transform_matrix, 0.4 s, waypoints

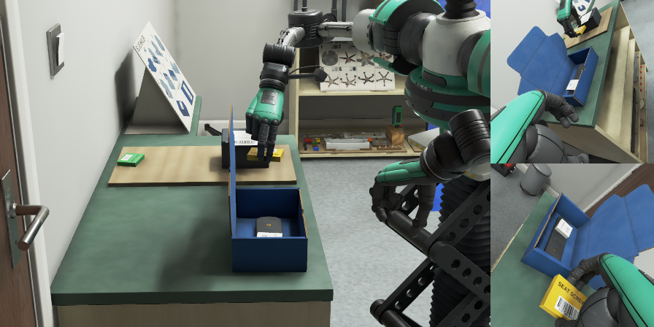R 442 -124 127, 10 -7 -99, 52 86 0, 45, tips 15 17 124, 24 77 126, 6 76 126, -10 42 56, -22 42 51. L 411 385 170, 5 -13 -99, -31 94 -14, 44, tips 14 -17 124, 24 -77 125, 6 -76 125, -10 -40 66, -22 -39 60. Base. Camera 1027 1343 682, -32 -88 -35, -94 34 -1
right matrix: -0.851 0.515 0.104 0.442 0.511 0.857 -0.067 -0.124 -0.124 -0.004 -0.992 0.127; gripper: 0.045; thumb: 0.015 0.017 0.124; index: 0.024 0.077 0.126; middle: 0.006 0.076 0.126; ring: -0.010 0.042 0.056; little: -0.022 0.042 0.051
left matrix: -0.949 -0.311 0.052 0.411 -0.315 0.940 -0.130 0.385 -0.008 -0.139 -0.990 0.170; gripper: 0.044; thumb: 0.014 -0.017 0.124; index: 0.024 -0.077 0.125; middle: 0.006 -0.076 0.125; ring: -0.010 -0.040 0.066; little: -0.022 -0.039 0.060
base: 0.000 0.000 0.000

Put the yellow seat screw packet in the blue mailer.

right matrix: -0.880 0.462 0.108 0.493 0.459 0.887 -0.056 0.013 -0.122 0.000 -0.993 0.108; gripper: 0.030; thumb: 0.015 0.035 0.121; index: 0.023 0.072 0.124; middle: 0.006 0.064 0.122; ring: -0.010 0.043 0.056; little: -0.021 0.041 0.051
left matrix: -0.949 -0.311 0.051 0.412 -0.315 0.940 -0.131 0.386 -0.007 -0.140 -0.990 0.169; thumb: 0.015 -0.018 0.124; ring: -0.010 -0.040 0.065; little: -0.021 -0.039 0.059
